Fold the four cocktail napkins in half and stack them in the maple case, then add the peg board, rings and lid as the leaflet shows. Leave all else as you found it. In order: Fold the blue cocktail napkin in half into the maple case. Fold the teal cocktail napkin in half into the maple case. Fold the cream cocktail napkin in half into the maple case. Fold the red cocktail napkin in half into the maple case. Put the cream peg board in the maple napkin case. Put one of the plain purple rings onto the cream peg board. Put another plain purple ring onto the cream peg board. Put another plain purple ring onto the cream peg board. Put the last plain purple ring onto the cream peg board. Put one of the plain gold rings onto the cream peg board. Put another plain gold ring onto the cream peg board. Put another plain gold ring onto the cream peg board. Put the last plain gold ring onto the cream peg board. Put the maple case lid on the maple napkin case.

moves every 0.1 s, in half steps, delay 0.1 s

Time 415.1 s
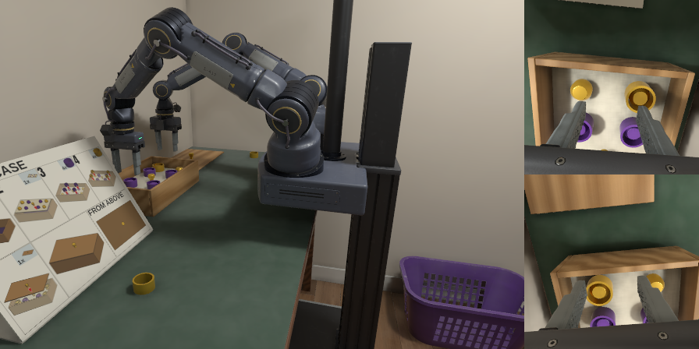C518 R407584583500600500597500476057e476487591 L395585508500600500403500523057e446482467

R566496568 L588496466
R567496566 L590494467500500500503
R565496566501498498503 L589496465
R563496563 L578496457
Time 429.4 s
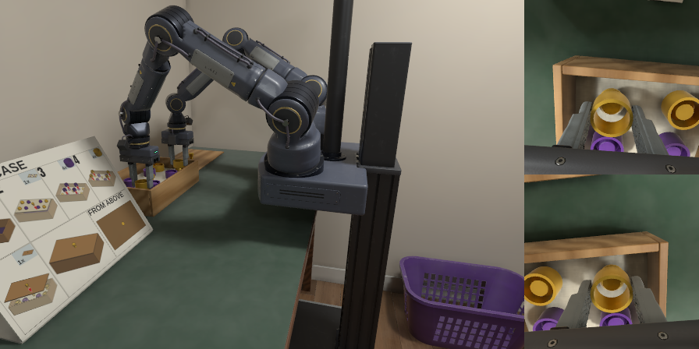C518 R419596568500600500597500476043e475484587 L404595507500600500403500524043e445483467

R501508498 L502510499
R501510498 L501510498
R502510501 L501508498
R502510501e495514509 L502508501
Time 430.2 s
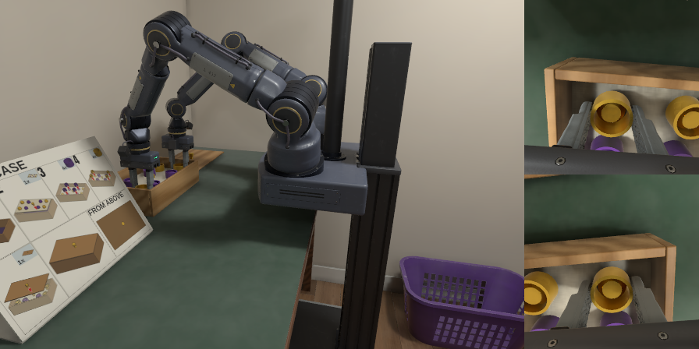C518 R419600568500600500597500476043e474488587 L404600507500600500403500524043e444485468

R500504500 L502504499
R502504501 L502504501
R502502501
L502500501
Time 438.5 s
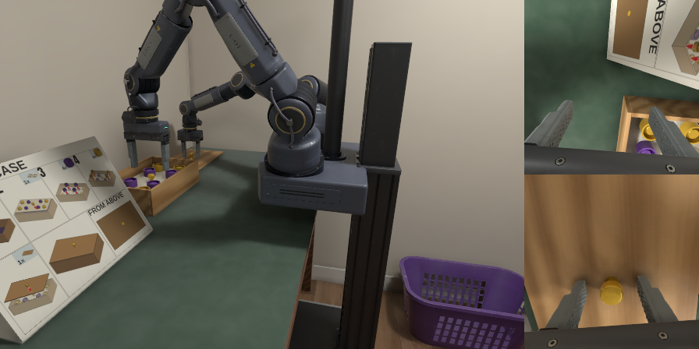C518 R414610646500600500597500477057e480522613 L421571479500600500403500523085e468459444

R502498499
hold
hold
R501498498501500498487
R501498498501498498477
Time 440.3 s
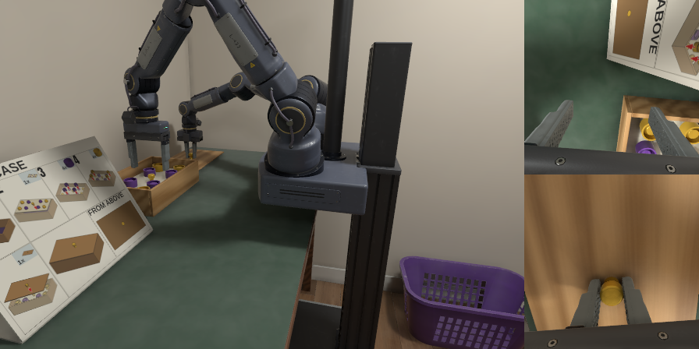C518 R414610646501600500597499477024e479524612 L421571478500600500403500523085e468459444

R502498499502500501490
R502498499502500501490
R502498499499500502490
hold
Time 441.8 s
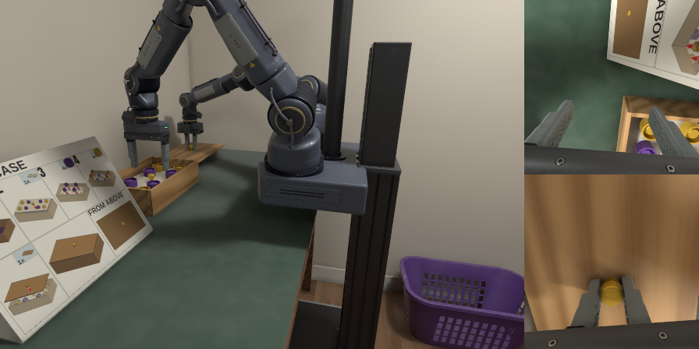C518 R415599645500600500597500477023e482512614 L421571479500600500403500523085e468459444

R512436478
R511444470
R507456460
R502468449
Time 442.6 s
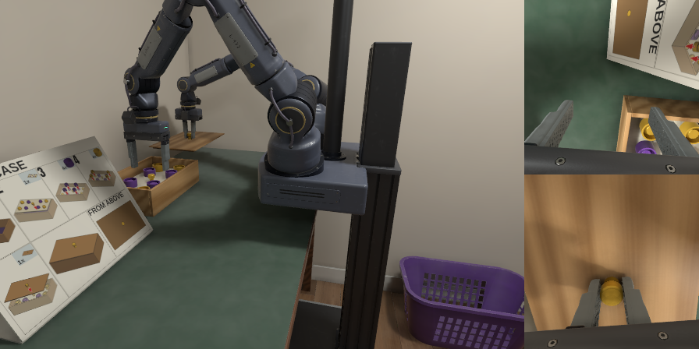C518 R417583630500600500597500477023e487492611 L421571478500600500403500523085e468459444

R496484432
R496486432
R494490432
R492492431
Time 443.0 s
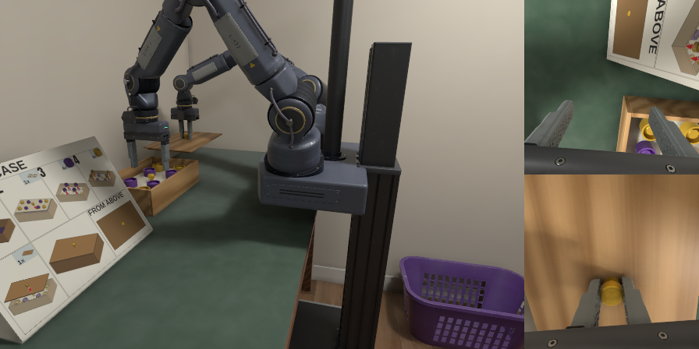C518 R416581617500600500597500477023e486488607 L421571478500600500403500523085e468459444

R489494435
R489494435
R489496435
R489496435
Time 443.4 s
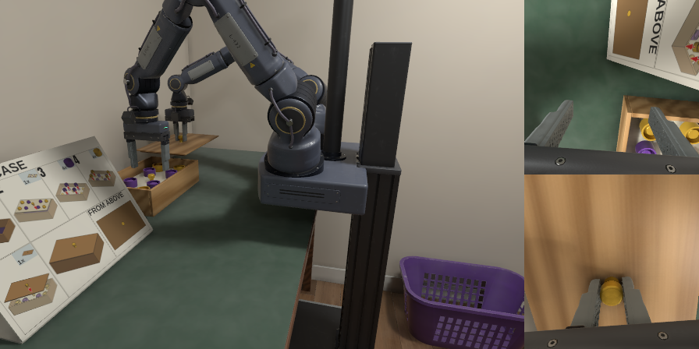C518 R413580603500600500597500477023e484485601 L421571478500600500403500523085e468459444

R490496433
R489496435
R490498433
R489498435
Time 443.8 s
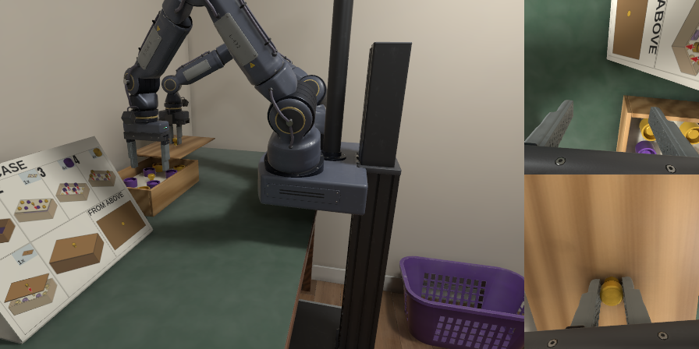C518 R411580590500600500597500477023e480484596 L421571478500600500403500523085e468459444

R489496435
R489494437
R489496435
R490496433
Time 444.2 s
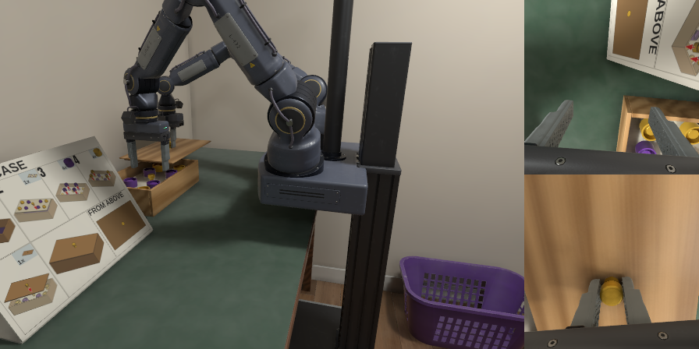C518 R408580576500600500597500477023e476484589 L421571478500600500403500523085e468459444

R489496435
R490496433
R489496435
R489496435
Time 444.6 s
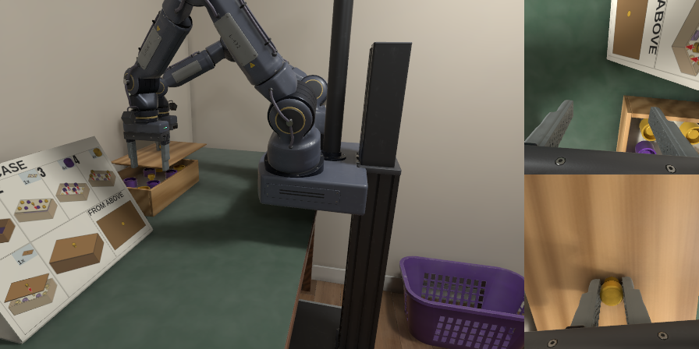C518 R405581563500600500597500477023e473486582 L421571478500600500403500523085e468459444

R489498435
R488500439
R491506442
R493514450 L502498501
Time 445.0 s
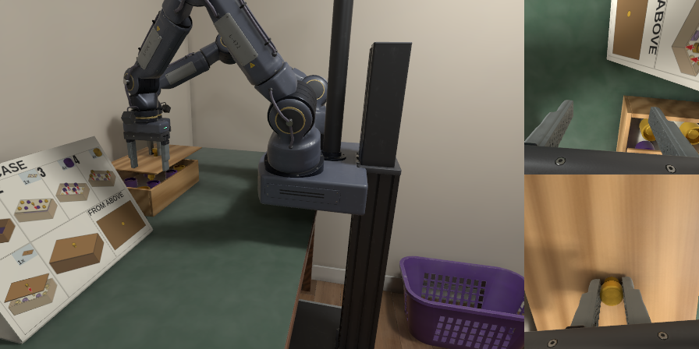C518 R403581549500600500597500477023e469488573 L421571478500600500403500523085e468459444

R495520459
R497518474
R499512483
R500504492
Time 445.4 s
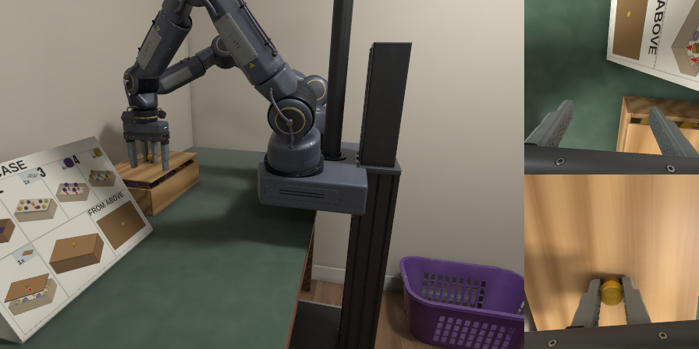C518 R401585541500600500597500477023e466492568 L421571478500600500403500523085e468459444

hold
hold
hold
R502496501500502500500
hold
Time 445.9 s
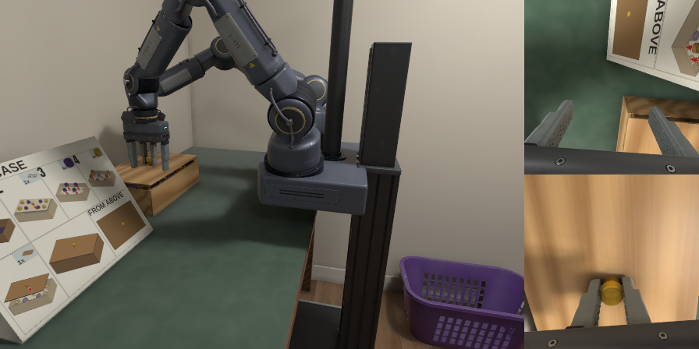C518 R401586539500600500597500477023e466493567 L421571478500600500403500523085e468459444

R503498503
hold
R503498505
R503498503
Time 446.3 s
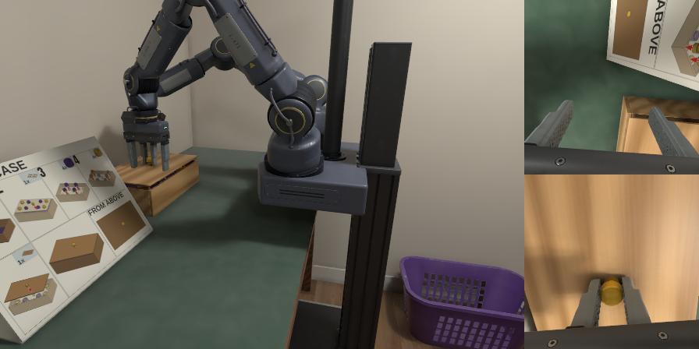C518 R401587540500600500597500477023e466493567 L421571478500600500403500523085e468459444

R504500501
R504502499
hold
R502500501
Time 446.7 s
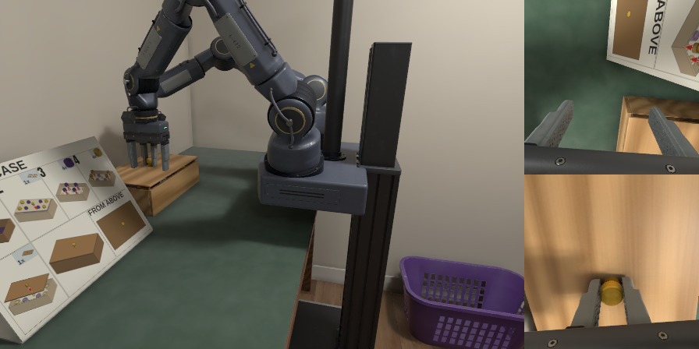C518 R401588540500600500597500477023e466493567 L421571478500600500403500523085e468459444

R502500501
R502502501
R502500501
R502500501
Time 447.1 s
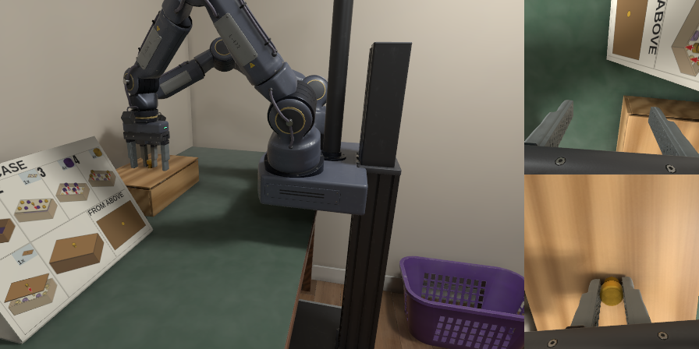C518 R401589540500600500597500477023e465494567 L421571478500600500403500523085e468459444

hold
R504498501
R502498501
R502500501
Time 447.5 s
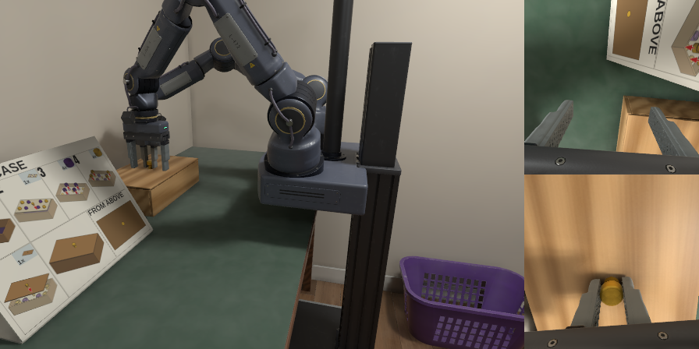C518 R401590540500600500597500477023e465494567 L421571478500600500403500523085e468459444

R502500501
hold
R502498501
R502500501
hold
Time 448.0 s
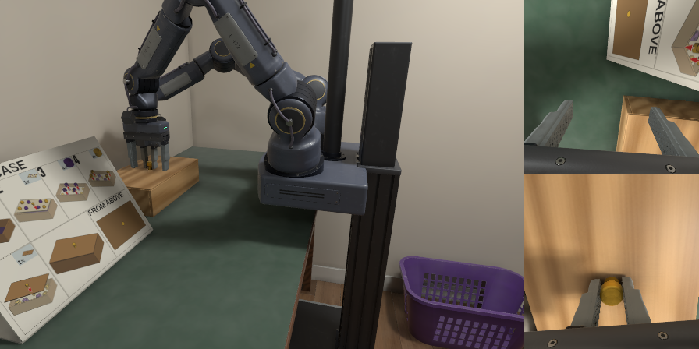C518 R401590540500600500597500477023e465495567 L421571478500600500403500523085e468459444

R502502501
R502504501
R502506501
R502496501
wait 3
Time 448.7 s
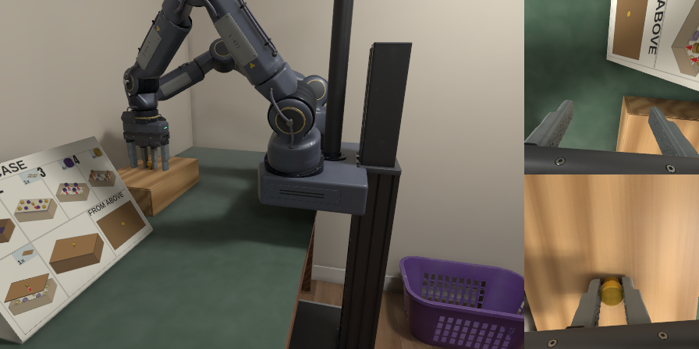C518 R401590540500600500597500477023e465495567 L421571478500600500403500523085e468459444

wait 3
R502500501
R502504501
R502510501
R502512501
R502514501
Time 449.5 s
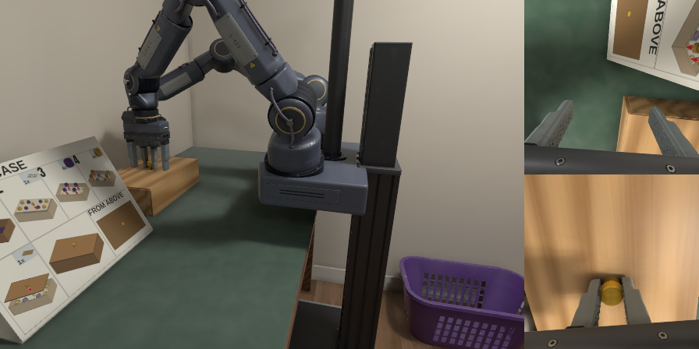C518 R401590540500600500597500477023e465495567 L421571478500600500403500523085e468459444

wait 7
R502512501
hold
hold
R502496501
hold
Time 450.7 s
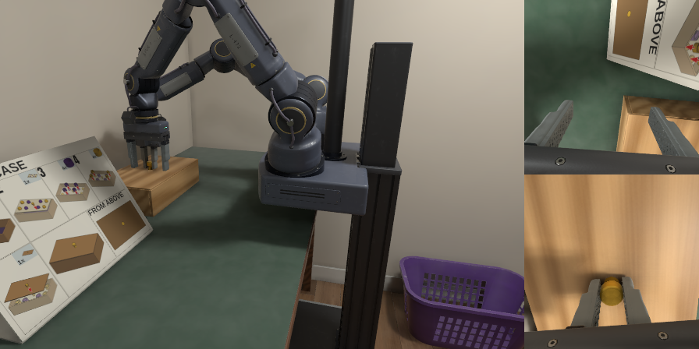C518 R401590540500600500597500477023e465495567 L421571478500600500403500523085e468459444

hold
hold
R502498501500500500533
hold
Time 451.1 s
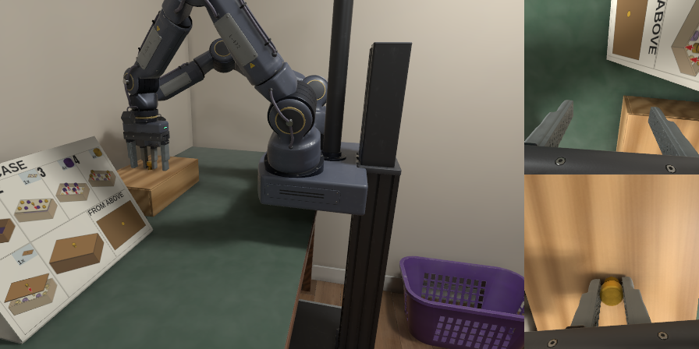C518 R401590540500600500597500477023e465495567 L421571478500600500403500523085e468459444

hold
hold
hold
hold
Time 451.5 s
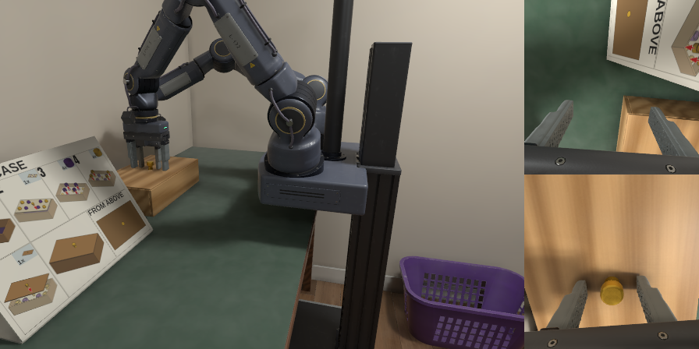C518 R401590540500600500597500477056e465495567 L421571478500600500403500523085e468459444

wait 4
R503500503
hold
hold
R502498501499500502500
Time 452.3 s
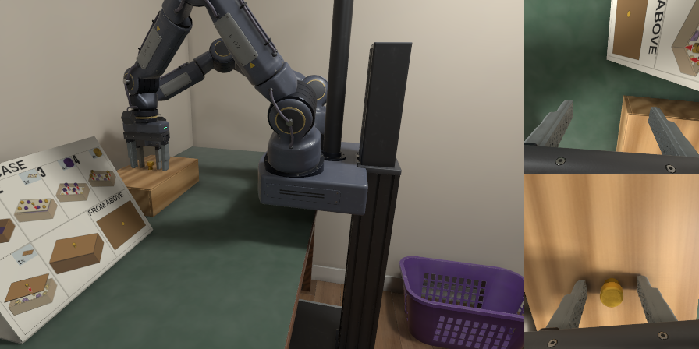C518 R401590540500600500597500477056e465495567 L421571478500600500403500523085e468459444

hold
hold
R504494501 L509498498
R504484501500500500503 L516498494
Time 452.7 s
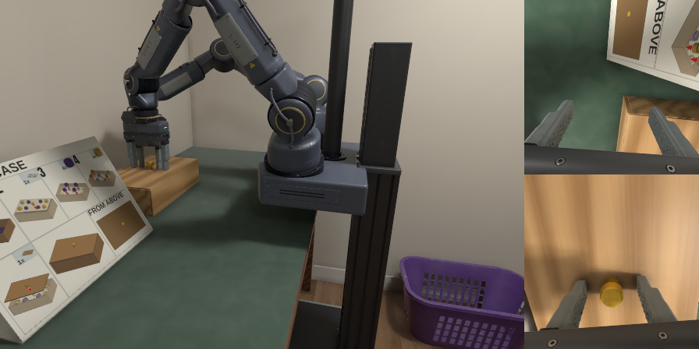C518 R401590540500600500597500477056e465494567 L421571478500600500403500523085e468459444

R504458501 L526496489
R506436502500500500506 L535494485
R520434510 L540492484
R536446520 L540492484
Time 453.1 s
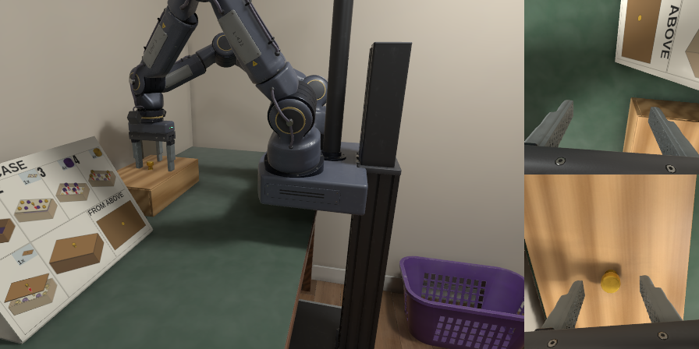C518 R401581540500600500597500477062e467490568 L427570476500600500403500523085e471457442

R555462534 L540492482
R563472541500500500505 L540492482
R569478544 L540490482
R569478544 L538490482
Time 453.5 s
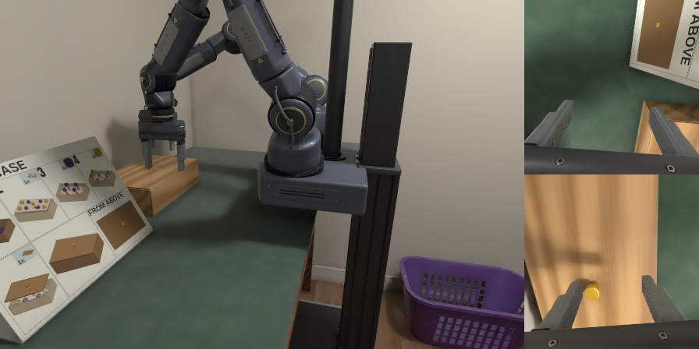C518 R412574547499600500597501477067e475479574 L434569472500600500403500523085e477454439

R571478545 L539492480
R569480542501500498503 L538492482
R569486542 L534494481
R571490545 L533496480
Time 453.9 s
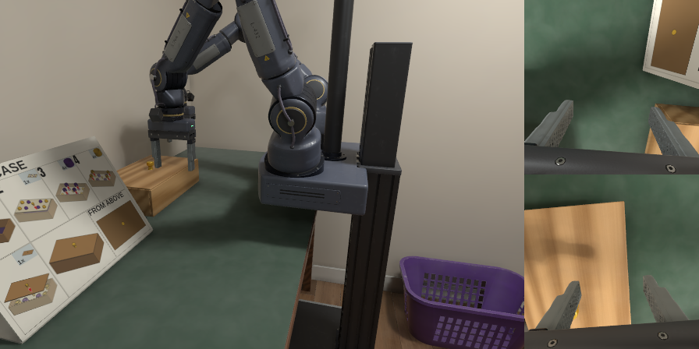C518 R426570556500600500597500477070e485469581 L442567468500600500403500523085e484451437

R569496544500500500500 L529498479
R571498545 L529498479
R571498543 L527498478
R573498545 L529498477
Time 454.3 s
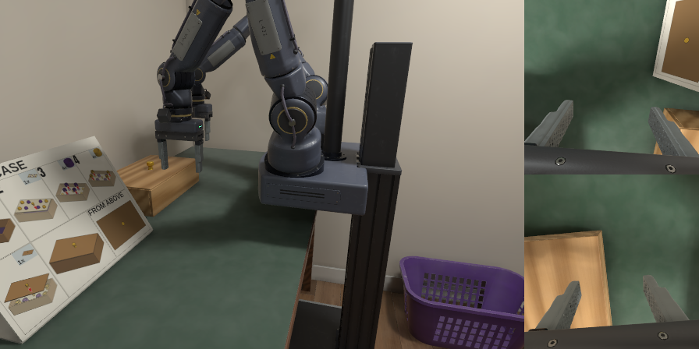C518 R440569565499600500597501477070e496462587 L448567464500600500403500523085e490450435

R571500545 L527498476
R569500544 L527498478
R563500541 L524500482
R557498535 L521500483
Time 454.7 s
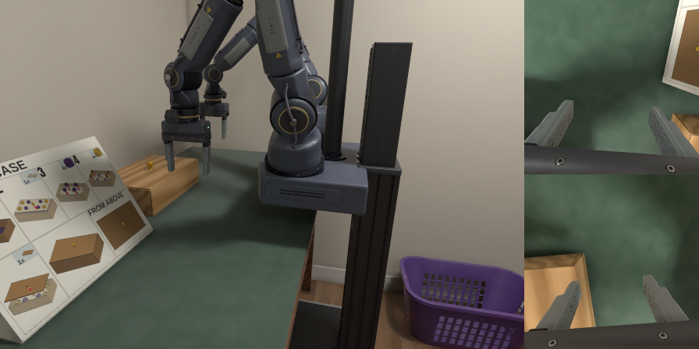C518 R454569574499600500597501477070e507457592 L453567459500600500403500523085e495448433

R542498526 L516500486
R529500516 L511498491
R516500509 L507498496
hold
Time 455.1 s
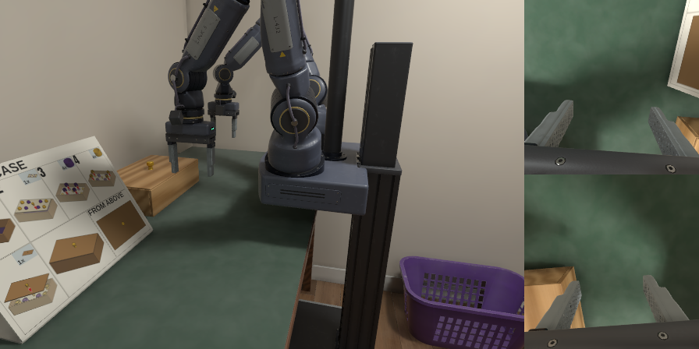C518 R462569579500600500597500477070e515455594 L455567457500600500403500523085e499448432

L502500499
hold
hold
hold
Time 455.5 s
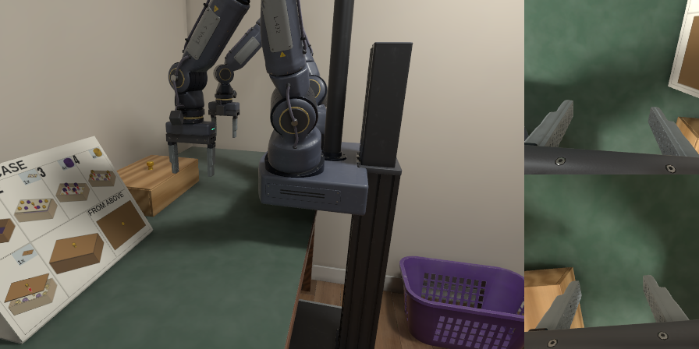C518 R462569579500600500597500477070e515455594 L456567457500600500403500523085e499448432

hold
hold
hold
hold
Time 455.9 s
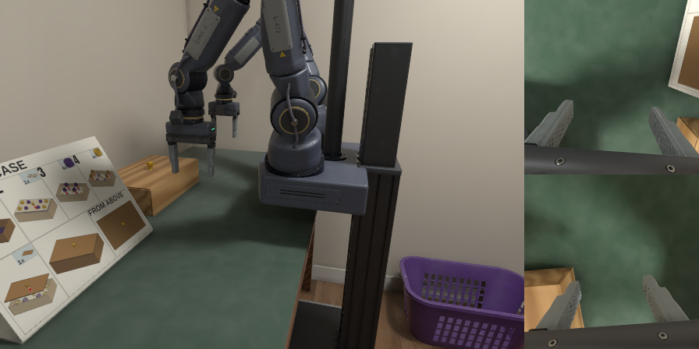C518 R462569579500600500597500477070e515455594 L456567457500600500403500523085e499448432

done
